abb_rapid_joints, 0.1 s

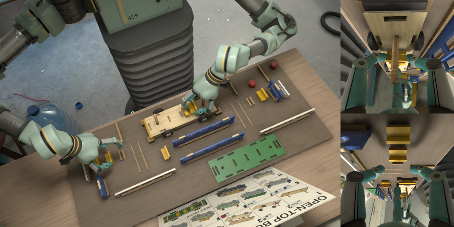R joints 83 69 -98 110 -96 72 44, 423 -287 91, 0 43 -90, -87 45 21, 64, tips 0 -40 147, 35 20 146, -35 20 146. L joints 51 36 -61 125 -135 95 77, 377 36 83, -2 -51 -86, 88 41 -26, 41, tips 0 30 146, 29 -17 147, -18 -11 145. Torso joints 429. Base. Camera 781 -131 914, -44 9 -89, 38 92 -9
T_ROB_R: MoveAbsJ [83.4,69.0,-98.3,110.0,-95.9,71.7,44.4], vmax, fine, tool0;
T_ROB_R: g_MoveTo 64.2;
T_ROB_R: Set_thumb [0.0,-39.9,146.7];
T_ROB_R: Set_index [34.6,20.3,146.4];
T_ROB_R: Set_middle [-34.8,20.3,146.5];
T_ROB_L: MoveAbsJ [50.8,36.3,-61.5,125.0,-135.1,94.6,77.2], vmax, fine, tool0;
T_ROB_L: g_MoveTo 40.7;
T_ROB_L: Set_thumb [0.0,29.9,146.4];
T_ROB_L: Set_index [29.3,-17.0,147.1];
T_ROB_L: Set_middle [-18.3,-10.7,144.6];
Set_torso [428.9];
Set_base [0.0,0.0,0.0];

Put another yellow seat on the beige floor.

T_ROB_R: MoveAbsJ [83.4,69.0,-98.3,109.9,-95.9,71.7,44.4], vmax, fine, tool0;
T_ROB_R: g_MoveTo 64.6;
T_ROB_R: Set_thumb [0.0,-40.2,146.6];
T_ROB_R: Set_index [34.9,20.5,146.1];
T_ROB_L: MoveAbsJ [50.4,36.3,-61.7,124.7,-135.4,94.2,77.1], vmax, fine, tool0;
T_ROB_L: g_MoveTo 26.0;
T_ROB_L: Set_thumb [0.0,24.2,145.0];
T_ROB_L: Set_index [22.9,-8.9,144.3];
T_ROB_L: Set_middle [-18.7,-10.7,144.6];
